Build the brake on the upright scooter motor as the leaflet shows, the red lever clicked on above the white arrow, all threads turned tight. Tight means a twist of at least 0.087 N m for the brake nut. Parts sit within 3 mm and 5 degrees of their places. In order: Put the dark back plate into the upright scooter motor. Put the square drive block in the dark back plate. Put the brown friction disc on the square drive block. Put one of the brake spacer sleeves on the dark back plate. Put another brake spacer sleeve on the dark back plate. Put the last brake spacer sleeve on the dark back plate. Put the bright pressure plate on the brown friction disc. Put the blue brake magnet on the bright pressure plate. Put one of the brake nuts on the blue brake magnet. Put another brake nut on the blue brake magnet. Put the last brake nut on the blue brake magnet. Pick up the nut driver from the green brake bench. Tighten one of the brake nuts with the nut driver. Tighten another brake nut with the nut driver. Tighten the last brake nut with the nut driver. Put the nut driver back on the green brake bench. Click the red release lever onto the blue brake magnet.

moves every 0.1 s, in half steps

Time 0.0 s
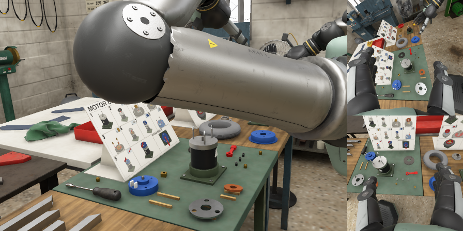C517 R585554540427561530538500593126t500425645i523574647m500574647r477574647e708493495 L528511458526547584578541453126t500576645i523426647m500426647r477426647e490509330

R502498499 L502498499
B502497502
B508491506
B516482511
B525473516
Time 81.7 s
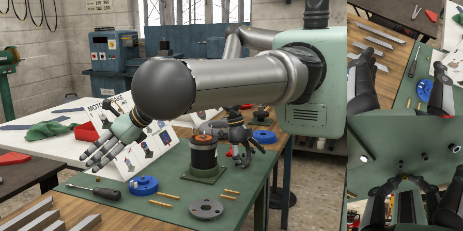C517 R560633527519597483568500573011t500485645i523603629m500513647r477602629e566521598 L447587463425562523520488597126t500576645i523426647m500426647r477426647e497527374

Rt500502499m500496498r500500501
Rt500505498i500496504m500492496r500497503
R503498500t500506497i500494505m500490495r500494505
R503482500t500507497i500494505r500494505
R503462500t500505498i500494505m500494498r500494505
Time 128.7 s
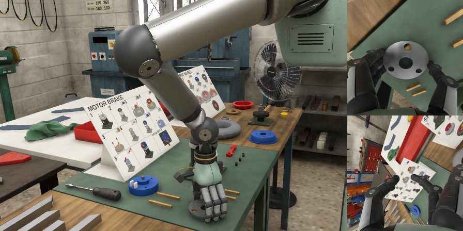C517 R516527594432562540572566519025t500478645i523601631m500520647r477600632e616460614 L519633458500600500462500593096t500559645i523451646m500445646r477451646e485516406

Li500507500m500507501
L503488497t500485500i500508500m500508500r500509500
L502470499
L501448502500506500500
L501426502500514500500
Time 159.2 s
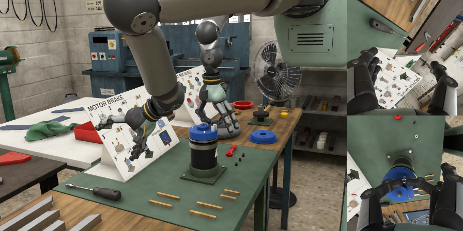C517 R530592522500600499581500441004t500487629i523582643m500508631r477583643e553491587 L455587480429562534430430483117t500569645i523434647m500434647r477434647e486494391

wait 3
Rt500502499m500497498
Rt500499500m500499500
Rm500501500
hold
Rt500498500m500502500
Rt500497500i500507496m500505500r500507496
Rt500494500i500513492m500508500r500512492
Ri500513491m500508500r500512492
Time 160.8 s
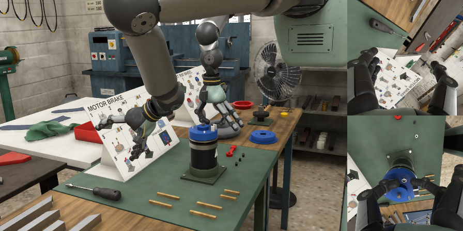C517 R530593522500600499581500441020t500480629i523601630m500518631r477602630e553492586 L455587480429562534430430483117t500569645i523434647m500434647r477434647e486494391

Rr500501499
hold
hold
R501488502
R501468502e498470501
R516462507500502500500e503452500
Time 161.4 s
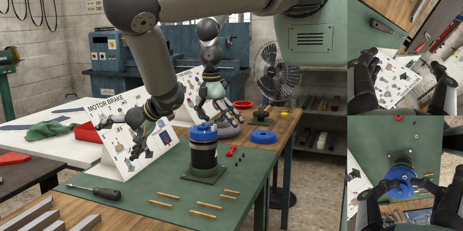C517 R530588523499600499581500441020t500480629i523602629m500518631r477601631e553489587 L455587480429562534430430483117t500569645i523434647m500434647r477434647e486494391

R540478513500508500500e512464511
R560506518500514500500
R570536524500518500500
R568560524500520500500
R559574520500518500500
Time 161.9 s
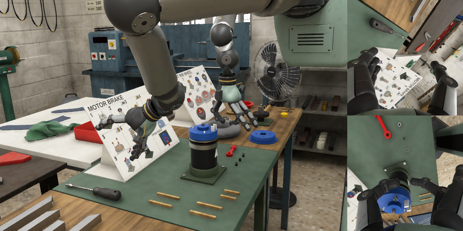C517 R544594528499600499572500431020t500480629i523602629m500518631r477601631e558490592 L456587480429562534430430483117t500569645i523434647m500434647r477434647e486495391

R550584515500518500500e528578518
R539588512502520499500
R529588509500520500500
R521584509500518500500
R515574505500514500500
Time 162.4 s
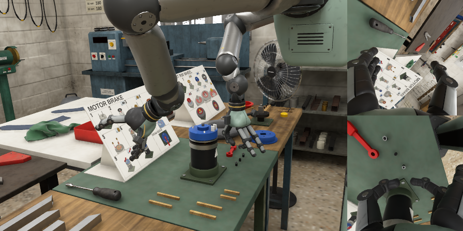C517 R553618531500600500559500419020t500480629i523602629m500518631r477601631e564510595 L455587480429562534430430483117t500569645i523434647m500434647r477434647e486494391

R507556502501510502500
R504532499501506502500
R502512499
hold
hold
R503498500
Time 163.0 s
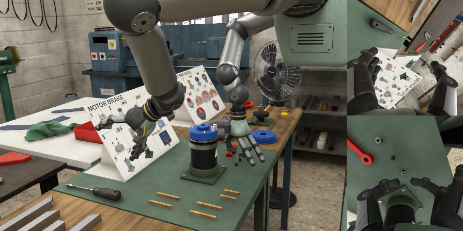C517 R553626531500600500554500416020t500480629i523602629m500518631r477601631e566516594 L455587480429562534430430483117t500569645i523434647m500434647r477434647e486494391

R501508502498502501500
R501526504500504500500
R502536506500504500500
R501536502
R501524502
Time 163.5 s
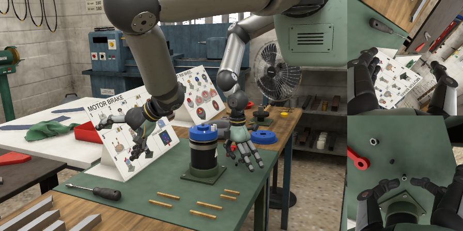C517 R553632532500600500552500415020t500480629i523602629m500518631r477601631e567520593 L455587480429562534430430483117t500569645i523434647m500434647r477434647e486494391

R503510500e496502495
hold
hold
hold
Rt500504500m500497500
Rt500505500m500495500
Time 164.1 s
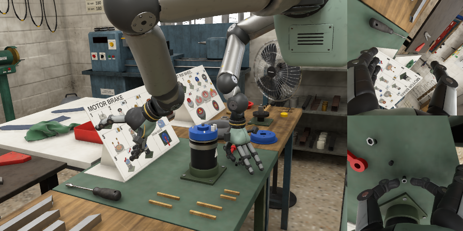C517 R553635532500600500552500415019t500481629i523602629m500517631r477601631e567520593 L455587480429562534430430483117t500569645i523434647m500434647r477434647e486494391

Rm500495500
Rt500504500m500495500
Rt500503500m500495500
Rt500503500m500495500
Rt500504500m500495500
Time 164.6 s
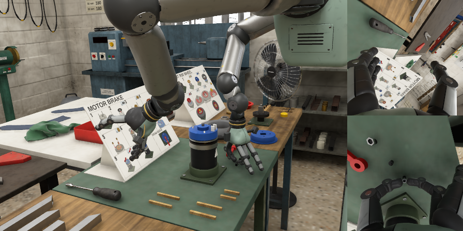C517 R553635532500600500552500415007t500486629i523602629m500511631r477601631e567520593 L455587480429562534430430483117t500569645i523434647m500434647r477434647e486494391

Rt500504500m500495500
Rt500500499i500500501m500498499r500501499
Rt500502497i500495504m500495496r500498501
R503496500i500494505r500495504
R503484500t500504498i500493506m500494497r500494504
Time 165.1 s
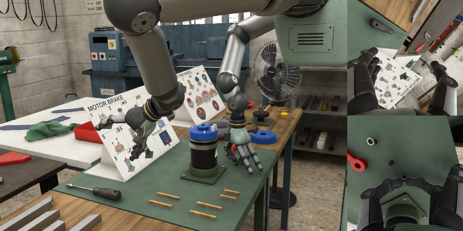C517 R553634532500600500552500415004t500487629i523597634m500508630r477596634e567520593 L455587480429562534430430483117t500569645i523434647m500434647r477434647e486494391

R503476500i500496503r500496503
R503474500
R502464499500496500500i500498501r500501499
R500450500500490500500i500498502r500501499
R499432498500484500500i500496502
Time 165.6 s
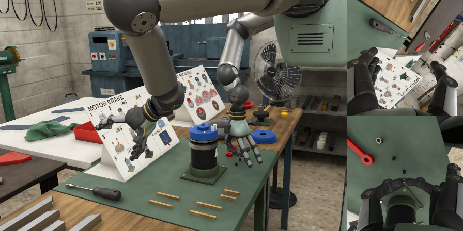C517 R553625532499600500555500417004t500487629i523591638m500508631r477588640e566515595 L455587480429562534430430483117t500569645i523434647m500434647r477434647e486494391

R497414497500478500500e482438507
R493404495500476500500i500497502e479428503
R487400490500474500500i500495503e479426500
R481404484502474499500e474428491
R475406480502476499500i500498501e473430486
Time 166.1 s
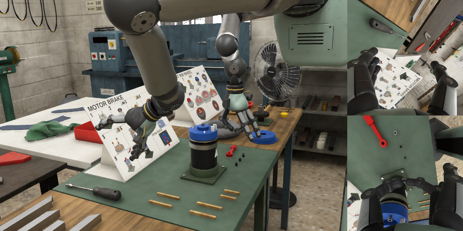C517 R550600529499600499573500431004t500487629i523585642m500508631r477587641e561496595 L455587480429562534430430483117t500569645i523434647m500434647r477434647e486494391

R463414471500476500500i500499500e471436475
R452426462500476500500e463428463
R440446454500476500500i500498501e456428448
R428468446500474500500e454456440
R426494444500476500500e455490438
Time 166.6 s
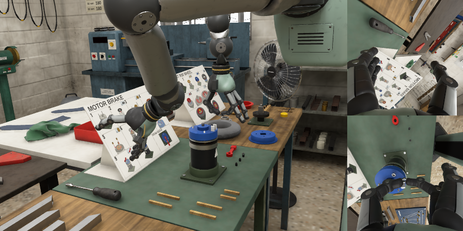C517 R535583518499600499587501450004t500487629i523583643m500508631r477587641e550479583 L456587480429562534430430483117t500569645i523434647m500434647r477434647e486494391

R433518449500478500500e458510438
R447530459498480501500
R467534473498484501500
R484524487498490501500
hold
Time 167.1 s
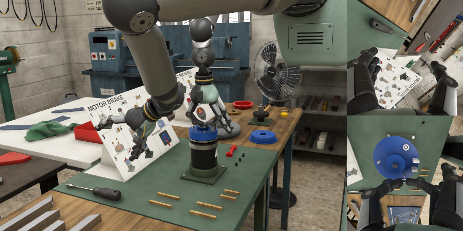C517 R522589508500600499594500465004t500487629i523582643m500508631r477587641e543483571 L455587480429562534430430483117t500569645i523434647m500434647r477434647e486494391

R501500502
hold
hold
R506506500
R506512500
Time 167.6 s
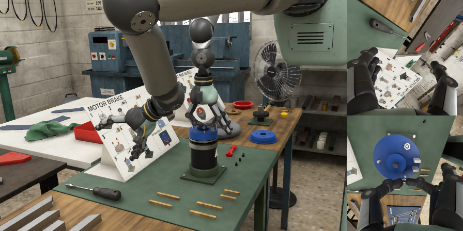C517 R522590508499600499594500465004t500487629i523582643m500508631r477587641e543484571 L455587480429562534430430483117t500569645i523434647m500434647r477434647e486494391

R506508500
hold
hold
hold
R503504500
R503506500
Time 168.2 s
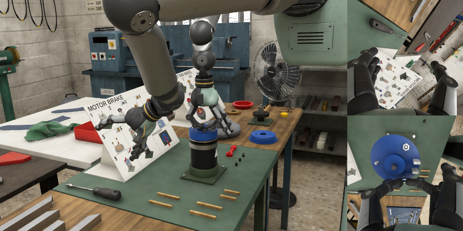C517 R522591508499600499594500465004t500487629i523582643m500508631r477587641e543485571 L455587480429562534430430483117t500569645i523434647m500434647r477434647e486494391

R503504500
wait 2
Rt500502499m500497499r500502499
Rt500501500m500499500r500501500
Rt500499500m500501500
hold
Rt500498500m500502500
Rt500498500i500501499m500503500r500502499
Rt500495500i500505497m500507500r500505497
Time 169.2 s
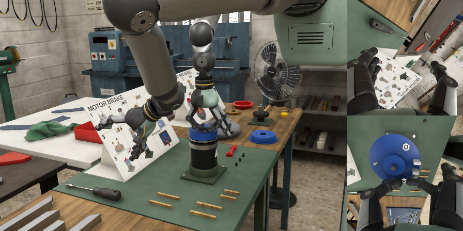C517 R522592508500600499594500465006t500485629i523582643m500510631r477586642e542486571 L455587480429562534430430483117t500569645i523434647m500434647r477434647e486494391

Rt500494500i500512493m500508500r500510493
Ri500513492r500509493
Rt500498500i500512491r500505496
Ri500509493r500504497
Ri500507495
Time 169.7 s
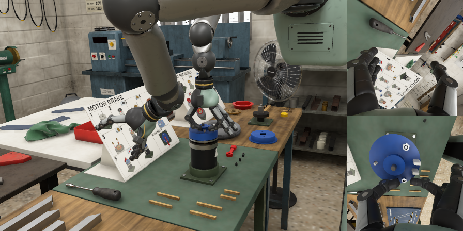C517 R522592508499600499594500465020t500480629i523598633m500518631r477593637e542486571 L455587480429562534430430483117t500569645i523434647m500434647r477434647e486494391

Rr500505496
Ri500501499r500504496
Ri500501499r500504497
Rr500505496
R503486503r500504497
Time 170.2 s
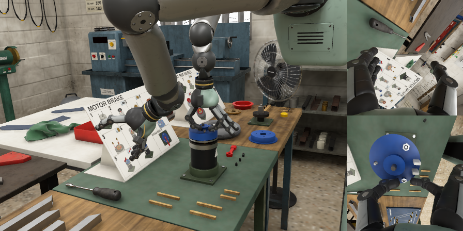C517 R522592508499600499594500465020t500480629i523601631m500518631r477596635e542486571 L455587480429562534430430483117t500569645i523434647m500434647r477434647e486494391

R501464502r500504497
R517454514500506500500r500504497
R542458537500514500500
R562476560500520500500
R576490574502524499500i500502498
